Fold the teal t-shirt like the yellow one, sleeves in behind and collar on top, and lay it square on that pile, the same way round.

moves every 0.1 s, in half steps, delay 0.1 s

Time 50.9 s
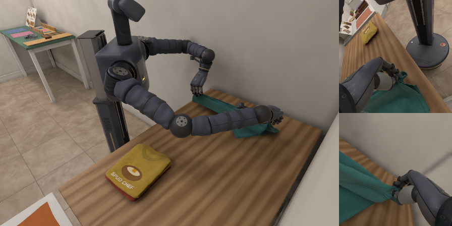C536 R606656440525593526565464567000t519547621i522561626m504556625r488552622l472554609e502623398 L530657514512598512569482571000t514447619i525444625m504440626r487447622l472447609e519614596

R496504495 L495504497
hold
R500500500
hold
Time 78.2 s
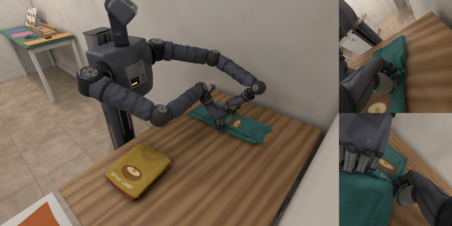C536 R554678464502600499577498437000t516552616i520562624m504557622r488561622l473563610e481625418 L579678490498600501591502459002t517455620i521438624m504438623r488438621l472437609e554612534

Rl500497500 Lt503474485i499521492m501509497r500503500l500503500
Rt503518490i499478492m500496499r500498500 Li500522492m501509497r500503500
Rt504518489m500496499r500498500l500498500
Rt504519489i501477491m500496499r500498500l500498500 L501506498t504473484m500509496r500502500l500501500
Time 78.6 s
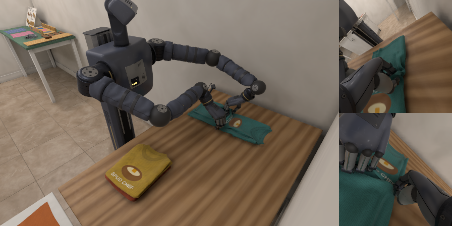C536 R554678464502600499577498437000t516555616i518561625m505553621r488557622l473559610e481625418 L579678490498600501591502459002t517456620i520438625m504440624r488441622l472440609e554612534

Ri502477491m500495499r500497500l500497500 Lt503472484i499523491m500510496r500503500l500502500
Rt504518489
Lt503471483
Rt504518489i501477490m500495498r500498500l500499500 Li502524490m501510496l500501500
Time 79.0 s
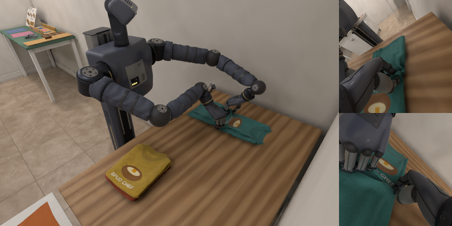C536 R553678464502600499577498437000t516556616i519560625m504551622r488554622l472556610e481625418 L579678490498600501591502459001t516456620i517438625m504441624r488443622l472442609e554612534

Rl500499500 Lr500502500
Rt503518488l500498500 Ll500501500
R501504503t503514491i494485493m501497499r500498500l500498500 L501504498
R502494501t503509494i496493497m501496499l500498500 L501500498t505471483
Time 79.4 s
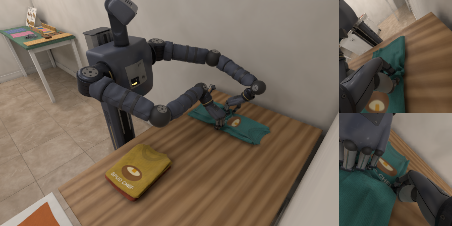C536 R553679464501600499577498437000t516566611i524544619m504549621r488553622l472555610e481626418 L579678490498600501591502459001t516455620i516438625m504441624r488444622l472442609e554612534

R500490500t499478513i498509506m500502504r500494500l500495500 L501496498
R500492500i498508506
Ri499504504m500500503 L500498500m500510496
Rt501482511i499499501m500497502 Lt505471483l500501500
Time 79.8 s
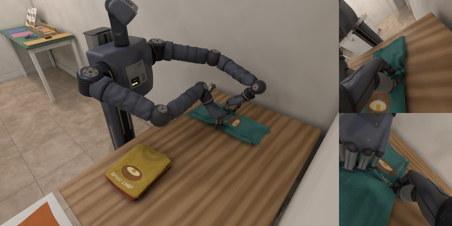C536 R553677464501600499577499437000t514564614i522550625m504549624r487547622l472550610e481625418 L579677490498600501591502459001t516455620i516438625m504441624r488444622l472443609e554611534

Ri499496499m500498501 Li504525490
Rt501483509 Lr500501499
Rt502487505i498491497m501496498 Lt505470482m501511495
Rt504504497i496482492m502492495 Lr500502500
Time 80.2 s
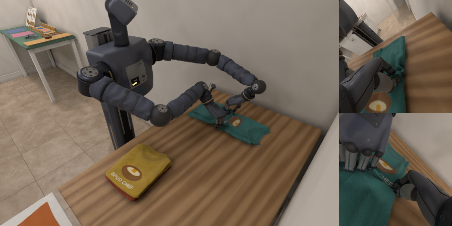C536 R554677464501600499577499437000t514563617i523553626m503548626r488547622l472549610e481625418 L579677490498600501591502459000t516455621i515438625m503441624r488445622l472444609e554611535

R498498499t506517489i495474488m502488493
R498494499t504511494i495480491m501493495r499504501l499503501 Ll500501500
R498490499t501485506i497500499m499512501r499515502l497513503 Li504526490
R498490499t500459509i500523501m499533502r499533502l498530502
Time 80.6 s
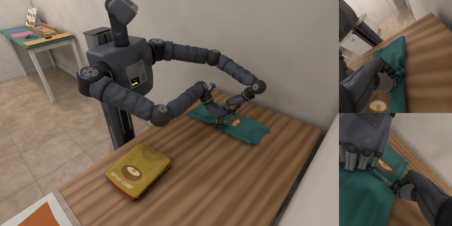C536 R553676464501600499577499437000t514564616i523550626m504546624r487549622l472551610e481625418 L579677490498600501591502459000t516455621i516438625m503442624r488446622l472444609e554611535

R499492497502500501500t499445509i498534500m500534502r498535499l501533499
R501492498t499446509i499532499m499529502r501525498l503524497 Lt502469482
R500490500t502466502i498522499m501516499 Li494526489m502511496r500501499l500501500
R499490502m501508499r502504499l501506498 Lt500469481
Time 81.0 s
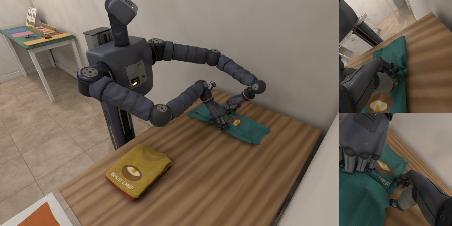C536 R553674463501600500577499437051t513515625i522582626m503580626r486585622l472585610e481624417 L579677490498600501591502459000t521455621i526438626m503443624r488446622l472445609e554611535

R500492500 Lt500469481i494527488m501511495r500501500
R500492500 Lt501468481i497528488m500511495r500501500l500501500
R500490500
R500490500 Lr500501500
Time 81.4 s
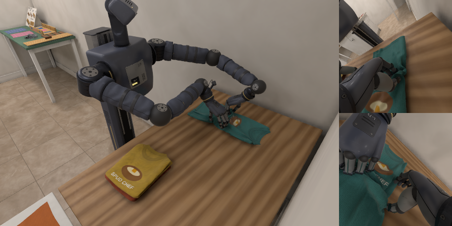C536 R553672463501600500577499437064t515507625i521586626m504586625r488587622l472589609e481623417 L579677490498600501591502459000t520454622i523438627m503443625r488447622l472446609e554611535

R501492503 Lt502468480i497529487m502512494r500502500l501501500
R502492504
R503492502
R503492502498500499500
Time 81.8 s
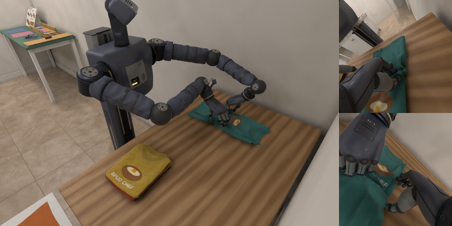C536 R554670464501600500577499437064t515507625i521586626m504586625r488587622l472589609e482622417 L579677490499600501591502459000t519454622i522437627m504443625r488449622l473447609e554611535

R502492504
R504492505
R503494502
R502496501
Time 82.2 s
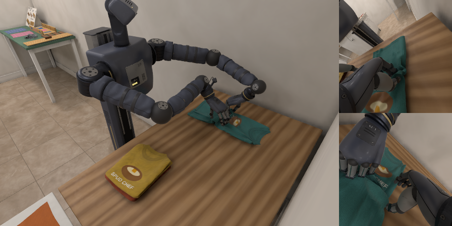C536 R554669465501600499577499437064t515507625i521586626m504586625r488587622l472589609e483621418 L579677490499600501591502459000t519454622i522437627m504443625r488449622l473447609e554611535

hold
hold
hold
R502502504t500505500i500497500m500495500r500495500l500494500
R503504509
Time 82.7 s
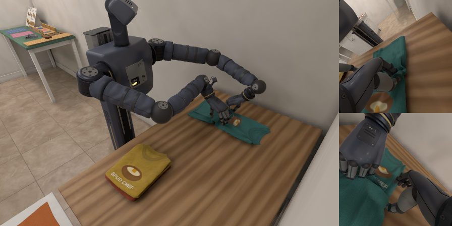C536 R555668465501600499577499437064t515507625i521586626m504586625r488587622l472589609e483621418 L579677490499600501591502459000t519454622i522437627m504443625r488449622l473447609e554611535

R504506512m500495500r500495500l500494500
R504508515t500504500i500497500m500497500r500497500
R506510513i500496500m500498500
R503512509498502499500t500509499i500495499m500497499r500495500l500497500
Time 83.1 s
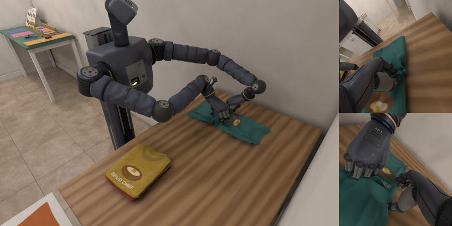C536 R556670468501600499577499437054t515513625i521582626m504581625r488581622l472582609e483622421 L579677490499600501591502459000t519454622i522437627m504443625r488449622l473447609e554611535

R501514506t500501500i500498500m500499500r500499500l501500500
R499514504500500500500l500501500
R499516502i500501500
R500516500
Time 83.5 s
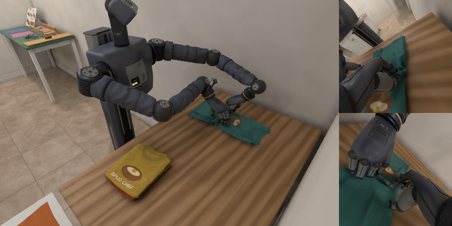C536 R556673469501600499577498436049t515515625i521579626m504579625r488579622l472582609e484623423 L579677490499600501591502459000t519454622i522437627m504443625r488449622l473447609e554611535

R500514500
R500510500
R500506500
hold
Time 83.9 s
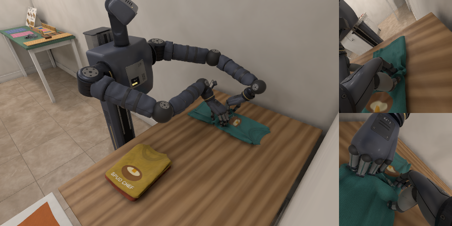C536 R556675469501600499577498436050t515514625i521579625m504579625r488580622l472582609e483625424 L579677490499600501591502459000t519454622i522437627m504443625r488449622l473447609e554611535

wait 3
R500502500
R500504500
R500506500
hold
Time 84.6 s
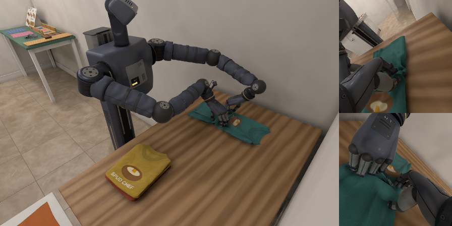C536 R556676469501600499577498436050t515514625i521579625m504579625r488580622l472582609e483625424 L579677490499600501591502459000t519454622i522437627m504443625r488449622l473447609e554611535

R500504500
Ri501501500
R500504500
hold
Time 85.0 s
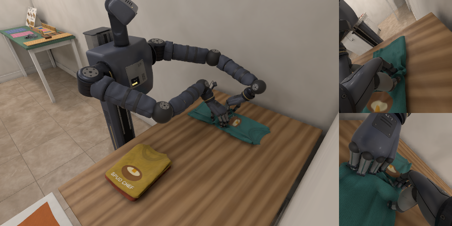C536 R556677469501600499577498436050t515514625i521579625m504579625r488580622l472582609e483625424 L579677490499600501591502459000t519454622i522437627m504443625r488449622l473447609e554611535

R500504500
hold
R500504500
hold
Ri499500501
R500504500
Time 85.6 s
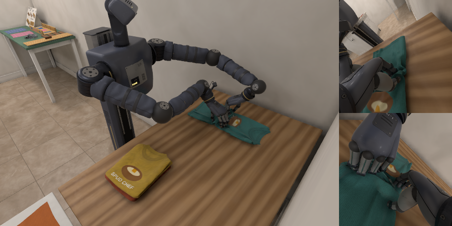C536 R556677469502600499577498436050t515515625i521579626m504579625r488580622l472582609e483626424 L579677490499600501591502459000t519454622i522437627m504443625r488449622l473447609e554611535

Rt500499499
hold
Ri500500499
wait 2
Rt500500501
R501506498t500501501r500496500l500495500
Rt501510500i500495500m500497500r500494500l500494500
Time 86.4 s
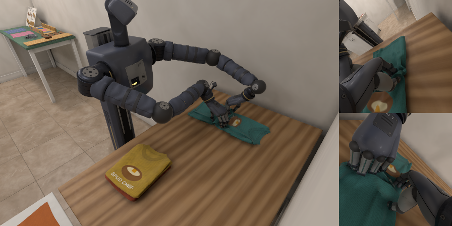C536 R556677469502600498577498436050t515514624i521579625m504579625r488580622l472582609e483626424 L579677490499600501591502459000t519454622i522437627m504443625r488449622l473447609e554611535

R498504499t502519497i500491499m500495499
Rt502524495i500488498m500493498l500497500
Rt501520495i500487498m500492498r500496500l500496500
R500506500t501512497i500490499m500493499r500495500l500494500
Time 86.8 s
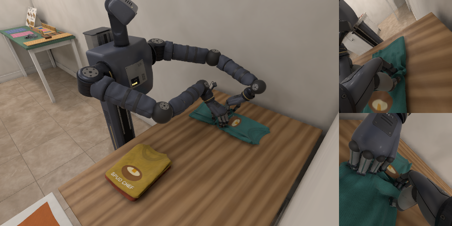C536 R556678469502600499577498436030t516529622i521573624m504575624r488574622l472576609e483626424 L579677490499600501591502459000t519454622i522437627m504443625r488449622l473447609e554611535

Rt500503500m500495500r500494500l501494500
Rt499497502i500497500m500497501r500494500l501495500
Rt499496502i500498500m500499501
Rt499494502i500500501m500500501r500499500l500499500
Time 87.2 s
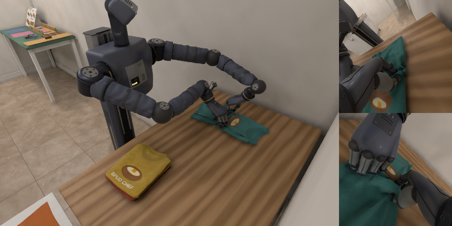C536 R556678469502600498577498436015t516537621i521567624m504568624r488568622l473570609e483626424 L579677490499600501591502459000t519454622i522437627m504443625r488449622l473447609e554611535

Rt499491503i500503502m500502501r500501500
Rt500501500i500500501m500499500r500499500l500498500
Rt501510497i500495499m500496499
Rt501512497r500497500l500497500
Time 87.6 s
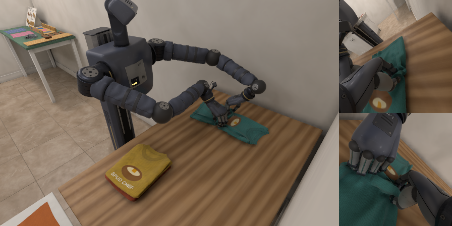C536 R556678469502600498577497436022t515531623i521567625m504569625r488566622l473568609e483626424 L579677490499600501591502459000t519454622i522437627m504443625r488449622l473447609e554611535

Rt501512497i500493498m500496499
Rt501513496i500492498m500496499
Rt501512496i500491498m500495499r500499500l500499500
Rr500498500l500498500
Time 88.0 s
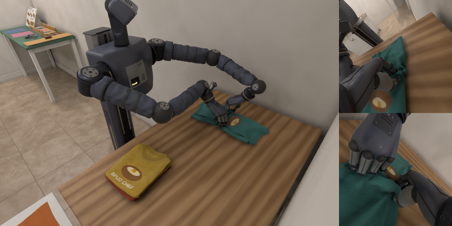C536 R556678469502600498577497436010t517541621i521565624m504565624r488564622l473565609e483626424 L579677490499600501591502459000t519454622i522437627m504443625r488449622l473447609e554611535

Rt500511496i499490498m500495499
Rr500498500l500498500
Rt500512495
Ri500489497m501494498r500498500l500499500
Rl500499500
hold
Rt501513495
L500500500
R500496500e498494499 L500492500e500492500
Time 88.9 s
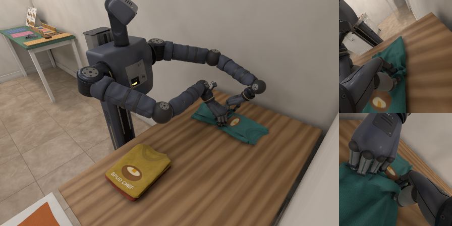C536 R556678469502600498577497436007t517541622i521564625m504563624r488560622l472562609e483626424 L579677490499600501591502459000t519454622i522437627m504443625r488449622l473447609e554611535

R498482499l500499500e498480499 L500478500e500478500
R498466499r500499500e498464499 L500464500e500464500
R500452500e500454500 L500452500e500454500
R500444500e501450498 L500442500e502450501
